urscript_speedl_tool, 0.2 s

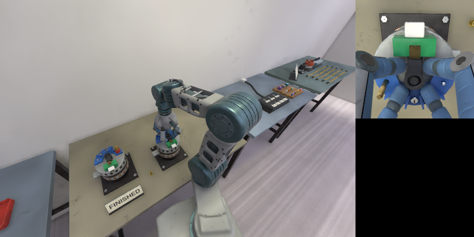R -56 526 439, 0 100 0, -98 0 22, 36, tips 0 -29 157, 28 0 157, 0 25 156, -26 0 156. Base. Camera 692, 0 68 73, 100 0 0

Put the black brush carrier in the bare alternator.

speedl(in_tool([0.001, -0.001, -0.003, 0.00, 0.00, 0.00]), a=5)
rq_move(185)
set_thumb([0.000, 0.009, 0.005])
set_index([-0.005, 0.000, 0.005])
set_middle([0.000, 0.005, 0.005])
set_ring([-0.004, 0.000, 0.006])
set_base([0.000, 0.000, 0.00])
